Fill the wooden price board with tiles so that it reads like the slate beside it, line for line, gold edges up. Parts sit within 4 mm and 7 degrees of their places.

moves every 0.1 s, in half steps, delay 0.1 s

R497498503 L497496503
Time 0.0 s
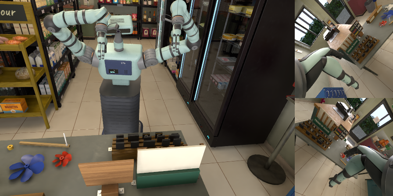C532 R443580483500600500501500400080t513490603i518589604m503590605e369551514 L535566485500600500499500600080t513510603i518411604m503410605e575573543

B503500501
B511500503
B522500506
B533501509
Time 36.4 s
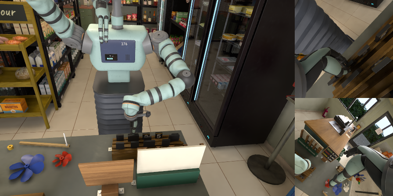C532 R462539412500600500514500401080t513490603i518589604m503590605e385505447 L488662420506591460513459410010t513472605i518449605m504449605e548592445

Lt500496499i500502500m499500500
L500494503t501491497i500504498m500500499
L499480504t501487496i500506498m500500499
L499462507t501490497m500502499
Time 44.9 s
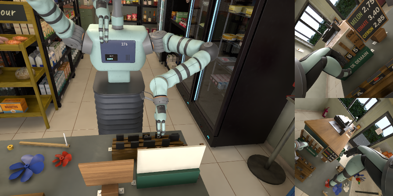C532 R462539412500600500514500401080t513490603i518589604m503590605e385505447 L515632393502599485486515598020t513477604i518445605m503444605e572561457

L462554531493498499500t499500500i500499500m500501500e473550479
L482542516496500499500t500501500m501500500e483534489
L495526506t500503501m500499500e491522495
L500512503i500499500e498510499
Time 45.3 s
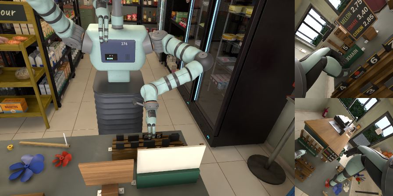C532 R462539412500600500514500401080t513490603i518589604m503590605e385505447 L508643399503598481485519597018t513476604i518445605m504445605e567571452

hold
hold
hold
hold
L499512502
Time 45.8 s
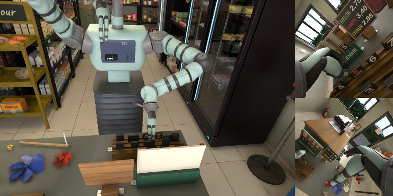C532 R462539412500600500514500401080t513490603i518589604m503590605e385505447 L508644399503598481485519597020t513477605i518445605m503444605e567573452

L499528502t500496500i500502500m500503500
L500534500t500494500i500505500m500505500
L500530500497500500500
L499518502t500495500i500505500m500505500
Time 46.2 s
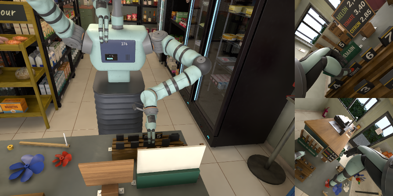C532 R462539412500600500514500401080t513490603i518589604m503590605e385505447 L508650398503598481485519597013t513473605i518447605m503447605e566577452

Lt500496500i500505500m500505500
Lt500497499i500502500m500501500
L499492502t500493498i500503499m500501499
L499480502t501489496i500505498m500502499
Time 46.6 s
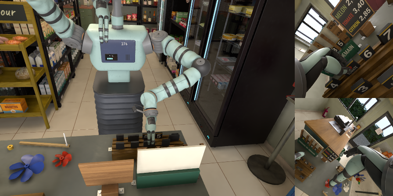C532 R462539412500600500514500401080t513490603i518589604m503590605e385505447 L508652398503598480485520597007t513471605i518451606m503450606e566579452

L500464503m500503498e504472498
L506438499t501490496i499507497m500504498e512450502
L512416494t501490497
L534416483503500500500
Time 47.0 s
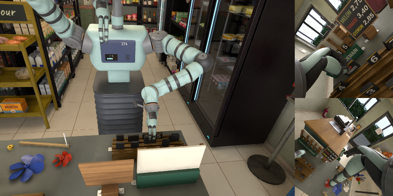C532 R462539412500600500514500401080t513490603i518589604m503590605e385505447 L509642398503598480485520597005t513469604i518451605m503451605e567573453

L559428471504500501500i500506498
L573436464504500501500
L575440460504500501500
L575440460503500500500e519456531
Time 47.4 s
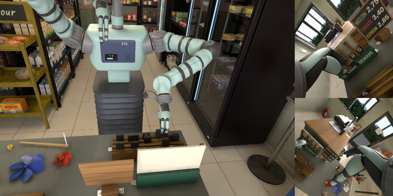C532 R462539412500600500514500401080t513490603i518589604m503590605e385505447 L522627391502599483485517597005t513469604i518451605m503451605e574560459

L575440460503500500500e516456528
L575440460503500500500
L573444461503500500500
L560464454503500500500
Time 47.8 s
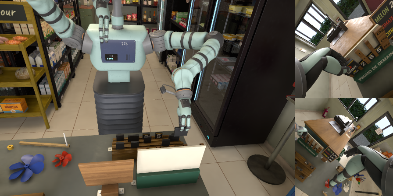C532 R462539412500600500514500401080t513490603i518589604m503590605e385505447 L540614381502599486486515598005t513469604i518451605m503451605e578551467

L544482448503500500500
L525496453
L509504466
L500504484
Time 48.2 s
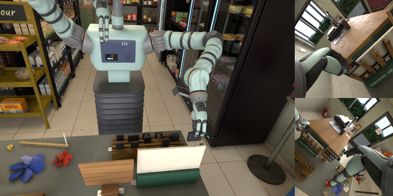C532 R462539412500600500514500401080t513490603i518589604m503590605e385505447 L548612371501599488486512598005t513469604i518451605m503451605e577550464

L497500497
hold
hold
hold
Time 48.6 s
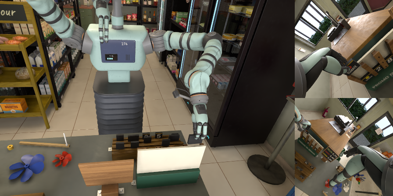C532 R462539413500600500514500401080t513490603i518589604m503590605e385505447 L548612369502599487486513598005t513469604i518451605m503451605e576551463

hold
L499502494502502501500
L501506493
L500510497502502501500
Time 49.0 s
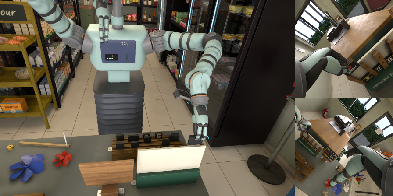C532 R462539412500600500514500401080t513490603i518589604m503590605e385505447 L549613368501599488486512598005t513469604i518451605m503451605e575552462

L497516500t500492497i500505498m500502499
L497518503t500497499i500502499m500501500
L499516502t500501500i500499500m500499500
L499510494t500501500i500498500m500499500
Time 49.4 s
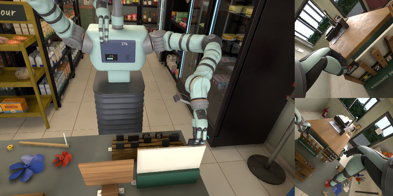C532 R462539412500600500514500401080t513490603i518589604m503590605e385505447 L549617368501599489487511598006t513470604i518451605m503451605e575554461

L501500486t500502500i500498500m500498500
L499496489t500502500i500497500m500497500
Lt500503499i500495500m500495500
L500500497
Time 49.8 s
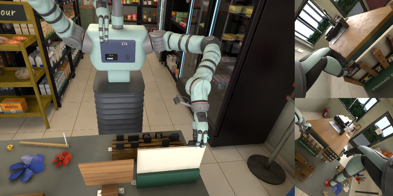C532 R462539413500600500514500401080t513490603i518589604m503590605e385505447 L549618366501599489487511598015t513476605i518448605m503448605e574555460

L500502497t500501499
L499514502
L497528503
L499544502t501497499e493522489
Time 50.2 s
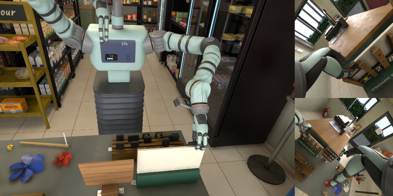C532 R462539412500600500514500401080t513490603i518589604m503590605e385505447 L549621366501599489487511598022t512479605i518445605m503445605e573556459

L499552502t501501499i500496500m501496500e492526488
L497548500t500504499i500494500m501494500
L497536500
L497518503t500504500
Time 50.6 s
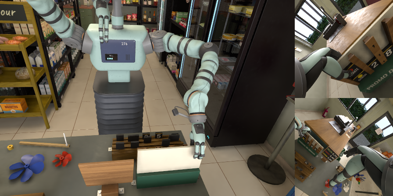C532 R462539412500600500514500401080t513490603i518589604m503590605e385505447 L549632365500599489487511599028t513482604i518441605m504441605e572561457

Lt500501501
hold
hold
L498480506
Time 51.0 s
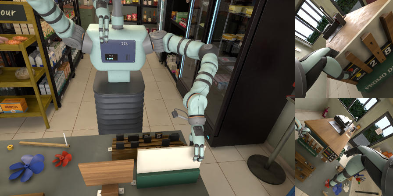C532 R462539412500600500514500401080t513490603i518589604m503590605e385505447 L549634366501599489487511598032t513484604i518439605m504439605e572563457

L497460510
L497430507
L494410508t500496500i500501501m500502501
L476420527t500495500i500504501m500504501
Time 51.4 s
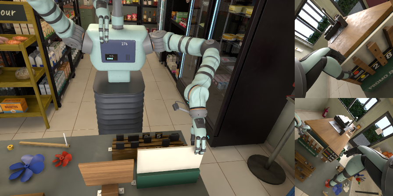C532 R462539412500600500514500401080t513490603i518589604m503590605e385505447 L549623367501599488487512598032t513483605i518439605m504439605e574558459

L454446548t500494500e511462522
L438488561497500500500t500498500i500502500m500501500e510484513
L431526570496500499500t500494499i500504499m500502499e508506509
L430548572t500499500i500502500e503524497
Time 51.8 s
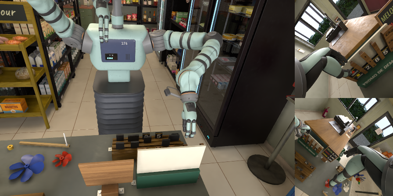C532 R462539413500600500514500401080t513490603i518589604m503590605e385505447 L538616378501599487487513598023t513478605i518442606m504442606e576551464

L431550570497500500500t500497499i500504499m500502499e496528489
L431552570497500500500t500494499i499505499m500503500
L431550570496500499500t500501500i499500500m500501500
L431550570
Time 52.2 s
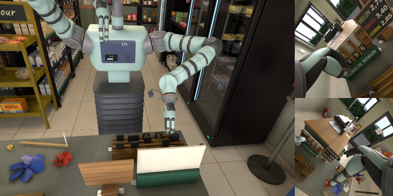C532 R462539412500600500514500401080t513490603i518589604m503590605e385506447 L524628393502599484487516598015t513473604i518447605m504445605e577557463

L432550569498498499500i500497501
L437556565497498497500
L445558556496500499500e468560472
L466554537
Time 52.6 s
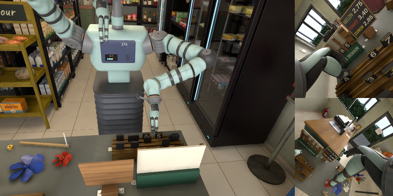C532 R462539412500600500514500401080t513490603i518589604m503590605e385506447 L510640407503598481486519597019t513477604i517444606m504445605e572569456

L486546517
L495528506
L499508502
hold
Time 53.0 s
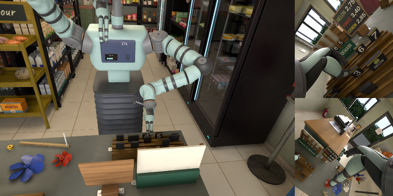C532 R462539412500600500514500401080t513490603i518589604m503590605e385505447 L506649410503598480486520597019t513477604i517444606m504445605e568578454

L499498502
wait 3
L499512502
L499528502t500498500i500504499m500502500
L499534502t500496500i500506499m499504500e490520497
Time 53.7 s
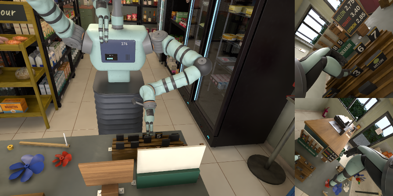C532 R462539412500600500514500401080t513490603i518589604m503590605e385505447 L506650410503598480486520597019t513477604i517444606m504445605e568579454

L500530500i500506500
L500516500t500496500m500504500
Lt500496500i500504500m500504500
Lm500504500
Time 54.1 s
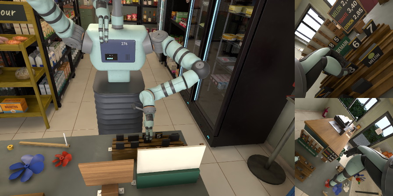C532 R462539412500600500514500401080t513490603i518589604m503590605e385505447 L506657410503598481486520597011t513473604i517450605m503448605e566583454

L499492502t500496500m500504500
L499478502t500498499m500499500
L499460502t500494497i500504498m500500499
L499432502t501490496i500507497m500501498e510456498
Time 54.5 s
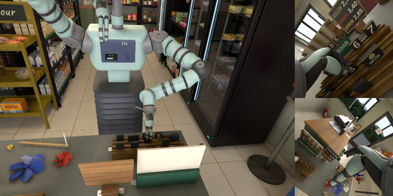C532 R462539412500600500514500401080t513490603i518589604m503590605e385505447 L506655410503598481486520597007t513471605i517452605m503452605e567582454

L503406497m500503499e513436500
L514400483i500506498e517426508
L528404466503500500500
L540420447
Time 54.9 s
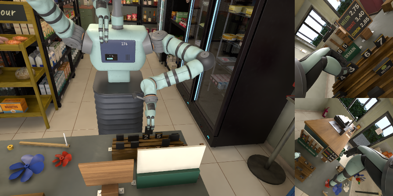C532 R462539412500600500514500401080t513490603i518589604m503590605e385505447 L508637408503598480486520597005t513470604i518453605m503451605e570569455

L552434432504498501500
L557440425
L557442425503500500500
L556442427504500501500
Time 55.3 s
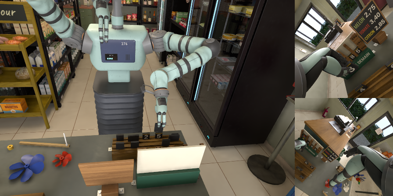C532 R462539412500600500514500401080t513490603i518589604m503590605e385505447 L519622394502599484485517598005t513470604i518453605m503451605e575557460

L555444429504500501500e496468499
L548458428
L535478431501500498500
L521496442
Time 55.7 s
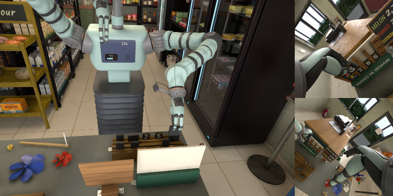C532 R462539412500600500514500401080t513490603i518589604m503590605e385505447 L531612377501599487485513598005t513470604i518453605m503451605e574551461

L508506461
L501506480
L499502494
hold
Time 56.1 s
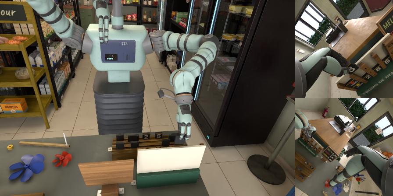C532 R462539412500600500514500401080t513490603i518589604m503590605e385505447 L534612367502599488485512598005t513470604i518453605m503451605e570553456

hold
hold
hold
L498500496498494496500
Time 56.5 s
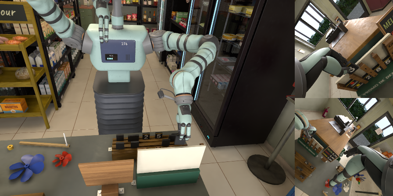C532 R462539413500600500514500401080t513490603i518589604m503590605e385505447 L534612367502599487485513598005t513470604i518453605m503451605e570553456

L496504492498490493500
L498510496499492494500
L497518500t501494499i499504499
L497520503t500498500i500501500m500501500
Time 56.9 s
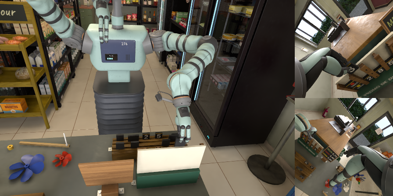C532 R462539412500600500514500401080t513490603i518589604m503590605e385505447 L534614366506599487481514597005t513470604i518453605m503451605e568554454

L499518502t500501500i500499500m500499500
L501510496t500501500m500498500
L502500488t500502500i500498500m500497500
L499496492t500502500i500497500m500497500
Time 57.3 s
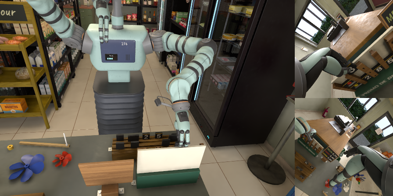C532 R462539412500600500514500401080t513490603i518589604m503590605e385505447 L534619365506599487481514597008t513472604i518452605m503450605e567557453

L498498496t500501499i500496500m500496500
hold
L500502500
L500514500t501497499
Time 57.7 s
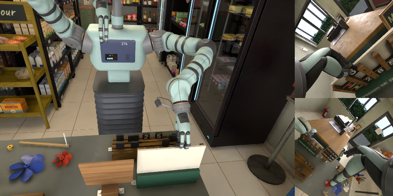C532 R462539412500600500514500401080t513490603i518589604m503590605e385505447 L534619364506599487481514597017t512478604i518448605m503446605e567557452

L499528502
L499542502t501496499e492522491
L498554499t501499499i500496500m500497500e489528488
L498548499t501504499i500492500m500493500
